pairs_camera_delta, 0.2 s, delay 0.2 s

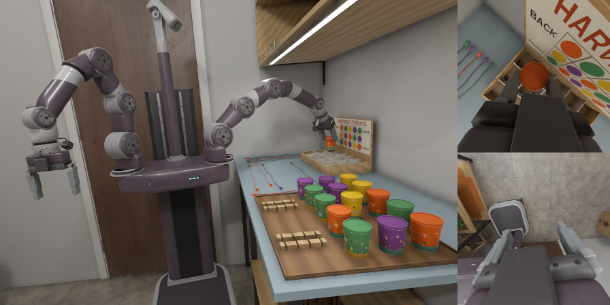R -521 121 715, 8 98 20, -98 11 -15, 94. L 540 -79 1263, 50 74 45, 57 11 -81, 54. Base. Camera 347, -8 -98 -20

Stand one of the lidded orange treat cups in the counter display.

R: position x=+0 y=+0 z=+0 rotation rx=+0.0 ry=+0.0 rz=+0.1 | L: position x=+18 y=+0 z=+38 rotation rx=+0.3 ry=-1.1 rz=-0.8 grip=-2 | base forward=+0 left=+0 turn_left=+0.0
